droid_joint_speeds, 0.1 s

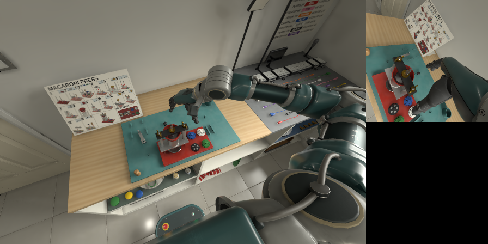R joints 58 71 -64 130 65 -59 24, 444 -156 308, 0 -1 -100, 81 59 -1, 96, tips 15 -13 123, 24 105 125, 6 106 125, -10 40 66, -22 39 59. Torso joints 852. Base. Camera 120 -31 762, 53 -20 -83, -36 -93 0

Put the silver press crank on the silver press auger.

[0.01, -0.03, 0.00, 0.00, -0.01, -0.02, 0.01, 0.00, 0.000, 0.000, 0.000, 0.000, 0.000, 0.000, 0.000, 0.000, 0.000, 0.000, 0.000, 0.000, 0.000, 0.000, 0.000, 0.000, 0.007, 0.015, 0.00]
